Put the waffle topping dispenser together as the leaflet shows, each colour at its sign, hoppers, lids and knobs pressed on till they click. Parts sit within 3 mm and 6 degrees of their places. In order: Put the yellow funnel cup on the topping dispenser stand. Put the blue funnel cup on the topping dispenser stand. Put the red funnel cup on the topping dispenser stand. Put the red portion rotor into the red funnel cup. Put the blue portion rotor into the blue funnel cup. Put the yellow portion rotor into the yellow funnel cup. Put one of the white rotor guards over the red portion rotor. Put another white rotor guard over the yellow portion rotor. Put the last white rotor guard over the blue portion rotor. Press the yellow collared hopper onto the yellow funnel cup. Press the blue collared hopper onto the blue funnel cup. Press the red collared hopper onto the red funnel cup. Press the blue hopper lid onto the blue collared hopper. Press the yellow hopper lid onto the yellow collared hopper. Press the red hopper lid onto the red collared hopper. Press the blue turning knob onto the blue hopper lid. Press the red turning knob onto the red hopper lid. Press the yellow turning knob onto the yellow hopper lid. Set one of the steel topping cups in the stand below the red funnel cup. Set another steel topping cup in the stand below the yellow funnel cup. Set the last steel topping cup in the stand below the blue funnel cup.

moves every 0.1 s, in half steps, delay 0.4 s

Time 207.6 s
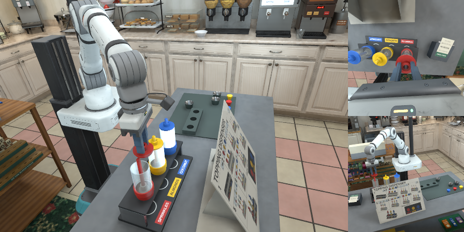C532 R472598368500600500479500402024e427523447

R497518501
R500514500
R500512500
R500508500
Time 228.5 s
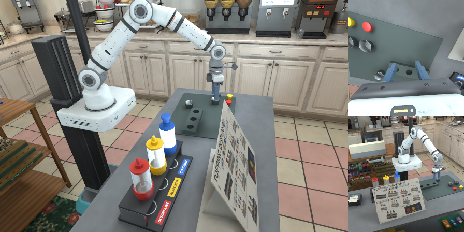C532 R548633504500600500506500400051e466527504

R560540582501492498500
R558542581501492498500
R555544575501492498500
R542548557500494500500
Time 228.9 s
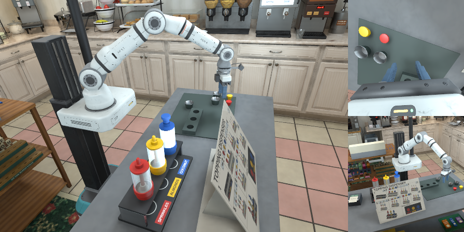C532 R561641522500600500512500401051e476540513

R523548533500496500500
R509536512
R503516504
hold
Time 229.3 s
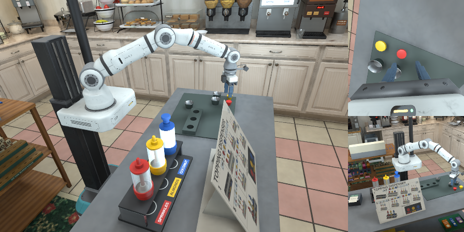C532 R573650538500600500518500402051e486559521

hold
hold
hold
R500520500
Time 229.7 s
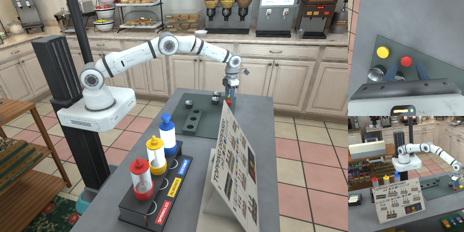C532 R575656541500600500519500402051e489568524

R500540500
R498548499
R498540499
R498524499
hold
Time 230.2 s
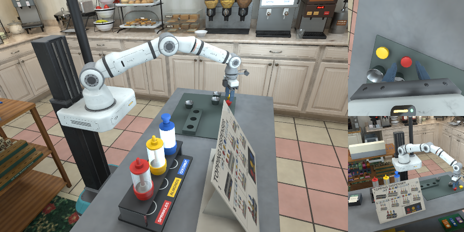C532 R575659541500600500519500402051e489569524

R500500500
hold
hold
R500500500500500500470
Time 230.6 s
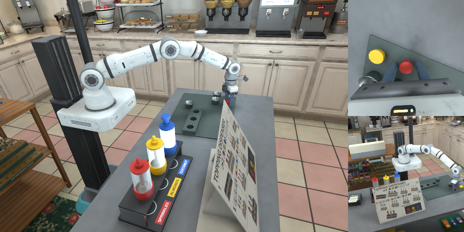C532 R575666541500600500519500402051e490574524

hold
hold
hold
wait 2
R500486500
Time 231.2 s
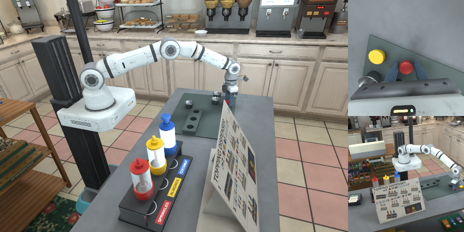C532 R575666541500600500519500402038e490574524

R498462499
R487446482
R471442453500504500500
R457448427500506500500
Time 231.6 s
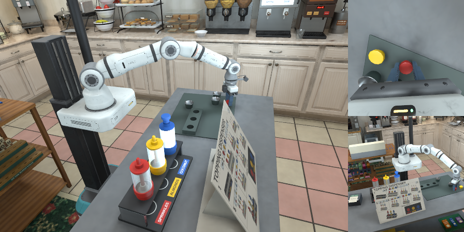C532 R575666541500600500519500402034e490574524

R448456415500506500500
R445464412500506500500
R445466412499506502500
R445466412499506502500
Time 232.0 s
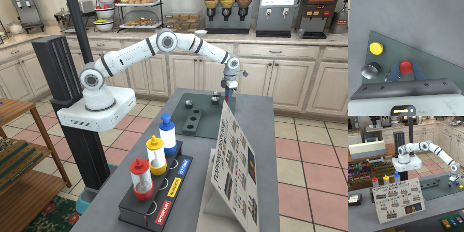C532 R571656534500600500517500401034e487563522

R445464412500506500500
R445464412500506500500
R445466412499506502500
R447466413499506502500
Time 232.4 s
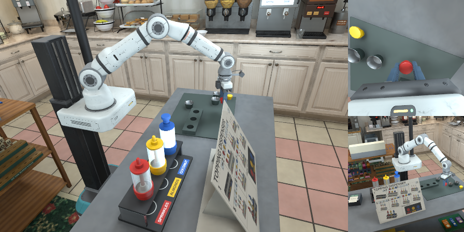C532 R559648516500600500513500401034e480545512

R448466411500506500500
R446464410500506500500
R445466412499506502500
R444466413497506501500
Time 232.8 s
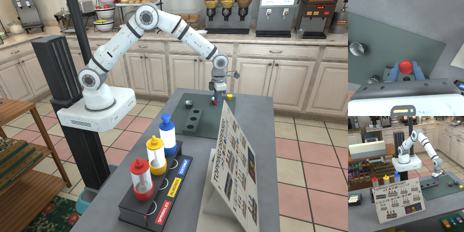C532 R548641497500600501509501400034e471533502

R445466412497506501500
R445466412500506500500
R447466413500506500500
R447466413499506502500
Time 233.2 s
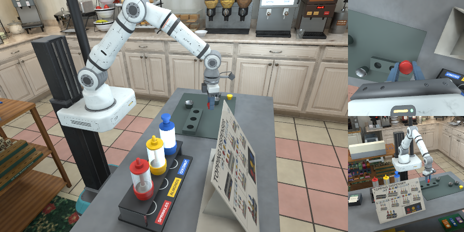C532 R536634478500600501504501400034e462524493

R447466413499506502500
R445466412500506500500
R445466412500506500500
R445466412500506500500
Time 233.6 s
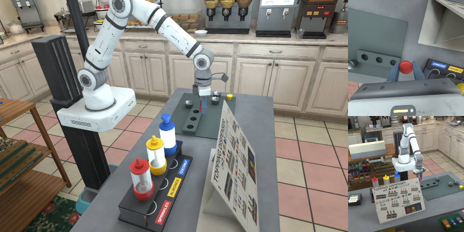C532 R525626459500600500500500400034e452518486

R448466411499506502500
R448466411499506502500
R447466413500506500500
R445466412498506499500
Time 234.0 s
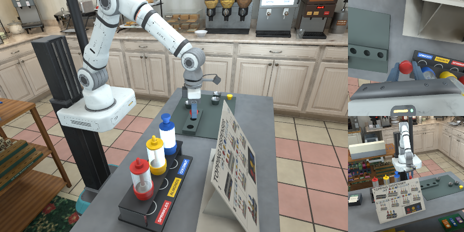C532 R513619440500600501495501400034e444515479

R445466412
R448466411499506502500
R448468411500506500500
R446468410500506500500
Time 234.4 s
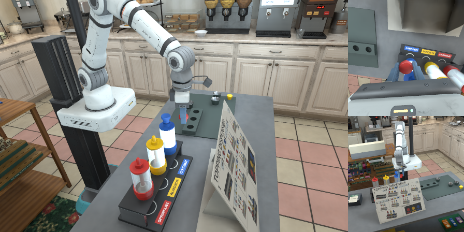C532 R501612421500600501491501400034e437513473

R445466412500506500500
R445466412499506502500
R445468412497506501500
R447470413498506499500
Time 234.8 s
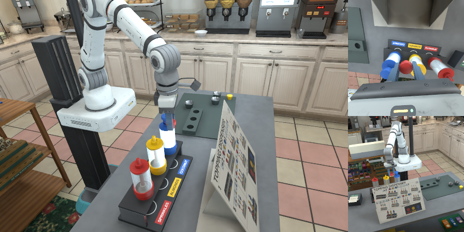C532 R490605401500600501487501401034e432514466

R447470413500506500500
R456486426
R470516450499504502500
R486532475
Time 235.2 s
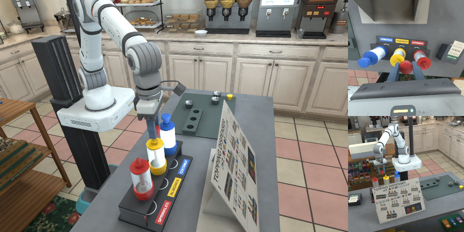C532 R478598382500600500482500402034e428516458

R496530491
R498516499
R499506502
hold
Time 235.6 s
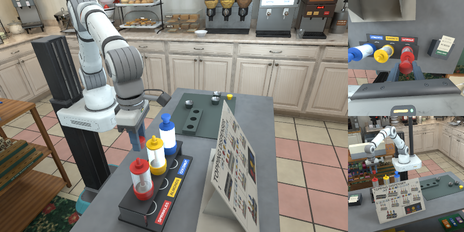C532 R470597369500600501479500402034e426522449

hold
hold
hold
R489514503
R481528506
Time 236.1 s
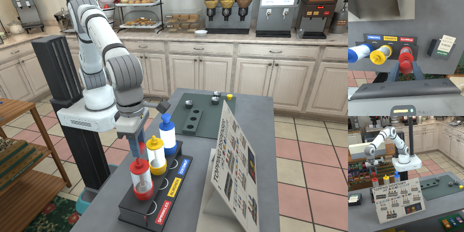C532 R470600368499600500479500402034e426523448

R484528505
R494522503
R500518500
R500516500
R498512499
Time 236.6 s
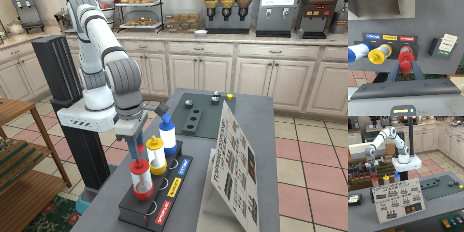C532 R468604369499600500479500402034e425522448

R500512500
R500512500
R500512500
hold
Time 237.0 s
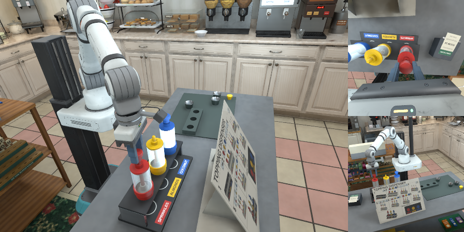C532 R467608369499600500479500402034e425523447

hold
hold
hold
hold
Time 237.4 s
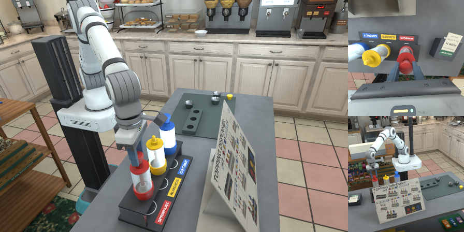C532 R467610369500600500479500402034e426523447

R499512502
R499520502
R499526502
R500532500
R500536500
R500538500
hold
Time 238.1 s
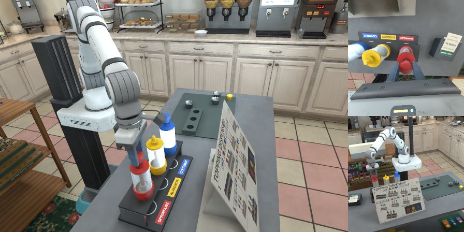C532 R467610369500600499479499402034e425523447

R500534500
R500528500
R500518500
R500510500
R500504500
hold
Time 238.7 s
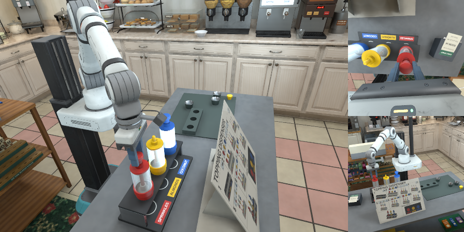C532 R467610369500600499479499402034e426523447

hold
hold
R500502500501500498516
hold
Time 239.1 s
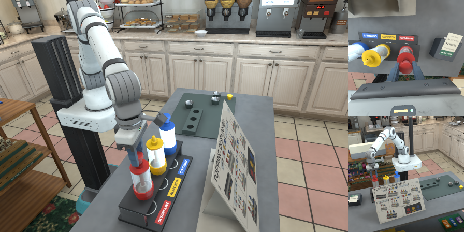C532 R467610369500600500479500402034e426523447

R499504502500500500500
hold
R500500500
hold
R500486500
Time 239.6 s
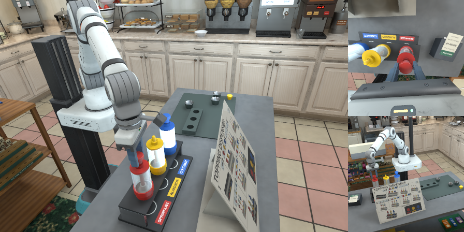C532 R467610369500600500479500402042e425523447

R500462500
R503434506
R509414516500498500500
R523420537501496498500
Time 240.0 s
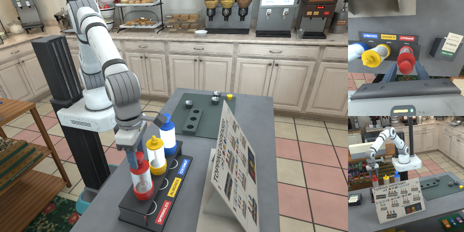C532 R467611369500600500479500402050e425523447

R540450565501496498500
R551486586501494498500
R556510594499494497500
R555524593499494497500
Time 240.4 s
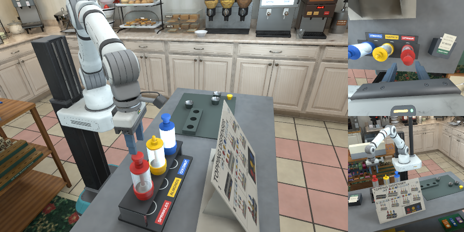C532 R468596372500600500480500402050e424520450

R553530592501492498500
R555530593501492498500
R555530593501494498500
R555528593501494498500
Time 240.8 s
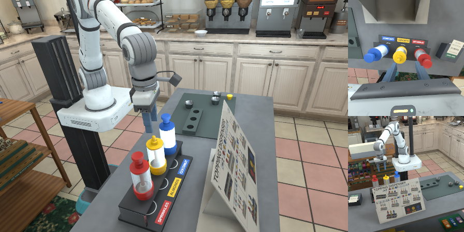C532 R479594390502600500484500401050e425514461

R556530591501494498500
R556530591501492498500
R553530592501492498500
R553528592502494496500
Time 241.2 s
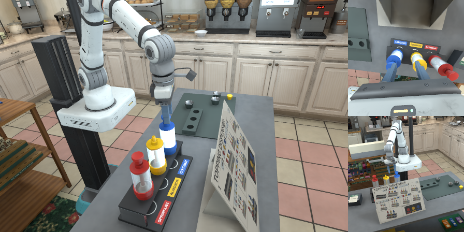C532 R491600409503600500489500401050e428510470

R556528591500494496500
R556530591499494497500
R553530592501492498500
R553530592501492498500
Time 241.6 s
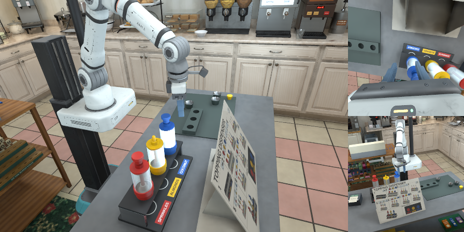C532 R503607429504600500494501400050e432509477

R553530592501494498500
R553530592501494498500
R556530591502492496500
R554530590502492496500
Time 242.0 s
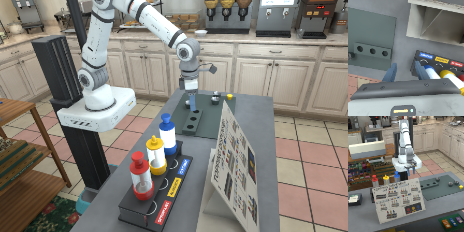C532 R514613449506600501500501400050e437510484

R556530591501494498500
R555530593501494498500
R555530593499494497500
R554528590500492496500
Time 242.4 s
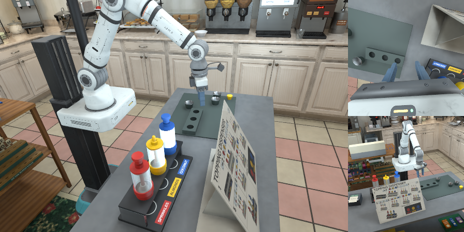C532 R526620469507600501505501400050e445513490

R554528590502492496500
R554530590501494498500
R555530593501494498500
R555530593502492496500
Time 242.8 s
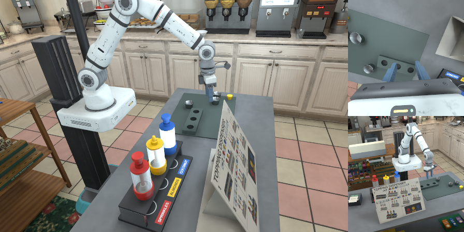C532 R538626488508600501509500400050e454518497

R554530590502492496500
R554530590499494497500
R555530593499494497500
R555530593502492496500
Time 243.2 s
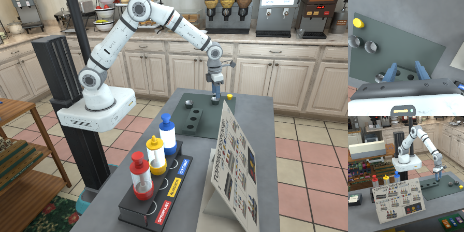C532 R550633508509600502514501401050e464525505

R556530591502492496500
R556530591501494498500
R555530593501494498500
R552532589500492496500
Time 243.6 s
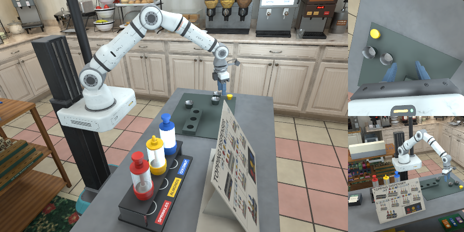C532 R561639528511599502519500402050e473536515

R550536584500494496500
R539542566501496498500
R523548537
R509536514501498498500
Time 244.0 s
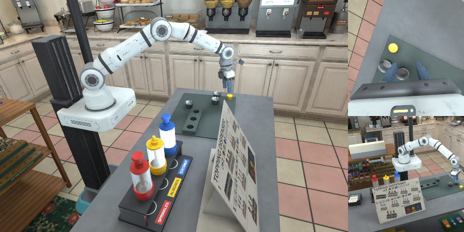C532 R573646548512599503524500403050e481551525

hold
hold
R500500500
hold
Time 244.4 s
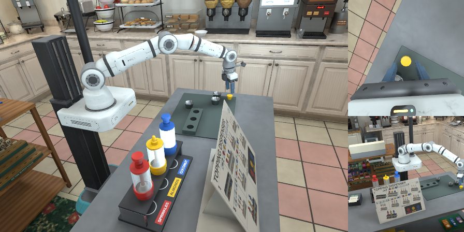C532 R580655559513599504527500404050e487569532

hold
hold
hold
hold
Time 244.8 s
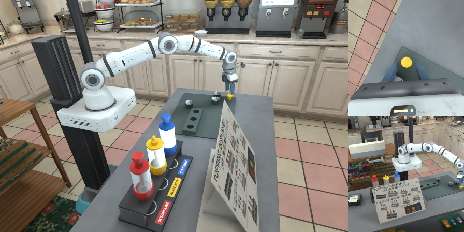C532 R580656559513599504528500404050e487570533

hold
R500520500
R501540498
R501548498
R501540498
R498524499
R500508500
hold
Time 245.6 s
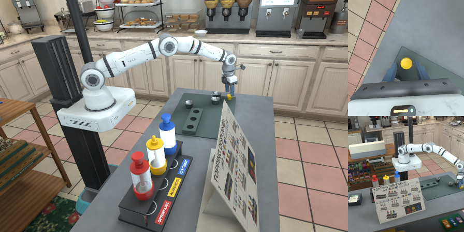C532 R580660559513599504528500404050e488573533

hold
hold
R500500500500500500470
hold
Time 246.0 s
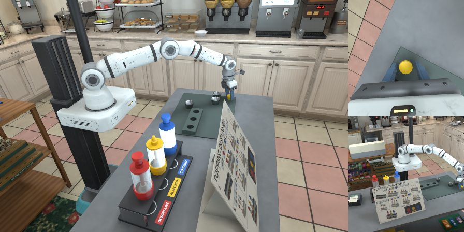C532 R581666559514599504528500404050e489576533

hold
hold
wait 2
R498486499
R498464499
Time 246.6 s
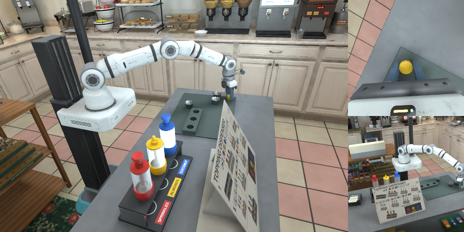C532 R581666559514599504528500404035e489576533

R489446483500502500500
R472442455500504500500
R457444432500506500500
R450452419500508500500
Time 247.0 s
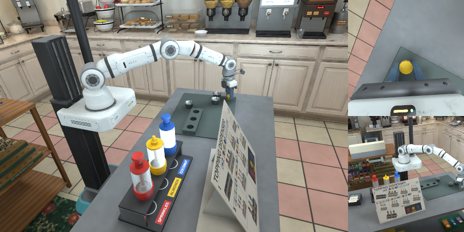C532 R581665559513599504528500404034e489576533

R448460415499508502500
R446462414499508502500
R447462413499508502500
R446460414499508502500
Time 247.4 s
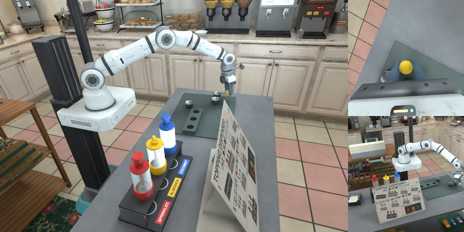C532 R575654551514599504525500403034e484559528

R448462415500508500500
R446462414500508500500
R447462413499508502500
R449462414499508502500
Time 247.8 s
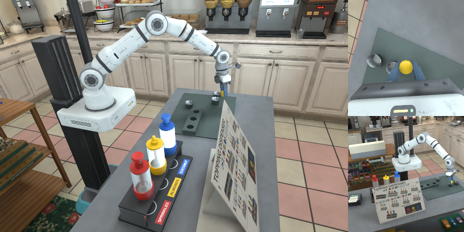C532 R564646532514599503519500402034e477541518

R448462415500508500500
R446460414500508500500
R446460414499506502500
R449462414499508502500
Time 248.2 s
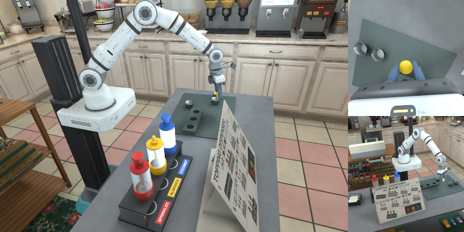C532 R553638514514599502513500401034e467529509

R449464414499508502500
R448462415500508500500
R448462415500508500500
R448462415499508502500
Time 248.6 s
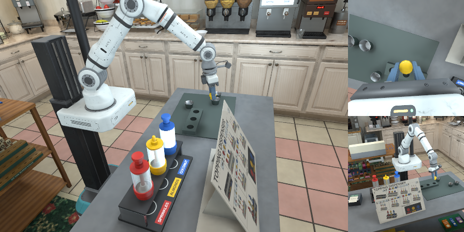C532 R541629496514599502508501400034e457519501

R449462414497508501500
R447462413498508499500
R446462414500508500500
R446462414499508502500
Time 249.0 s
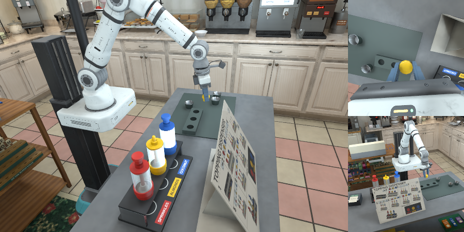C532 R530621477514599501502501400034e446513494

R449464414499508502500
R449462414500506500500
R448462415500506500500
R448462415500508500500
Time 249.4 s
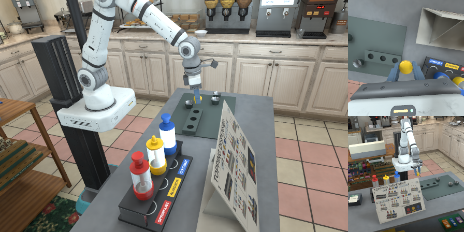C532 R519613459514599500496501400034e437508489

R448462415499508502500
R449462414499508502500
R449462414498508499500
R447464413498508499500
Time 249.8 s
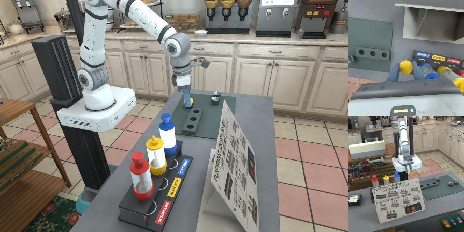C532 R508605440514599499491501400034e429506484

R447462413499508502500
R449464414499508502500
R450478416500508500500
R450500419500508500500
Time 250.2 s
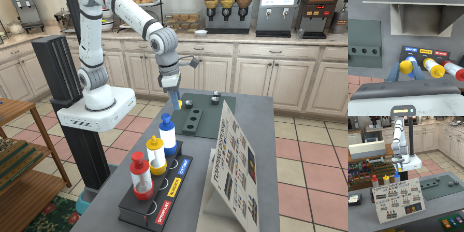C532 R496597422514599499485501401034e424505480

R462524436
R478544465
R492544489498502499500
R498532499
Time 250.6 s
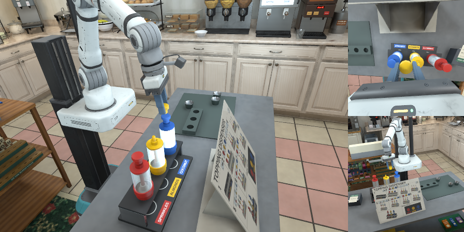C532 R485590403514599498479501402034e421507473

R500518500
hold
hold
R499500502
